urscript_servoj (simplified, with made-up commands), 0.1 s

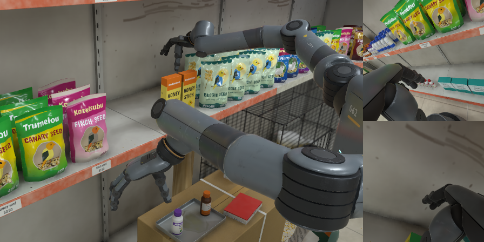R joints 73 103 -98 67 68 -29 72, 534 -826 1088, 31 -18 -93, 43 -85 31, 96, tips 17 -13 122, 29 106 123, 6 107 125, -13 40 67. L joints 90 41 -81 87 -118 69 -109, 605 -22 980, 0 0 -100, -100 0 0, 96, tips 17 13 122, 29 -106 123, 6 -107 125, -18 -107 121. Torso joints 651. Camera 570 697 1513, -6 -91 -42, -100 4 5
right: servoj([1.2778, 1.7978, -1.7130, 1.1718, 1.1822, -0.5126, 1.2633])
right: rq_move(0)
right: set_thumb([0.017, -0.013, 0.122])
right: set_index([0.029, 0.106, 0.123])
right: set_middle([0.006, 0.107, 0.125])
right: set_ring([-0.013, 0.040, 0.067])
left: servoj([1.5649, 0.7211, -1.4102, 1.5158, -2.0585, 1.2007, -1.8944])
left: rq_move(0)
left: set_thumb([0.017, 0.013, 0.122])
left: set_index([0.029, -0.106, 0.123])
left: set_middle([0.006, -0.107, 0.125])
left: set_ring([-0.018, -0.107, 0.121])
set_torso([0.651])

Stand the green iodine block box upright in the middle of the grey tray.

right: servoj([1.2989, 1.7327, -1.7018, 1.0608, 1.3556, -0.5895, 1.0251])
right: set_index([0.029, 0.106, 0.124])
left: servoj([1.5648, 0.7206, -1.4102, 1.5148, -2.0582, 1.2006, -1.8951])
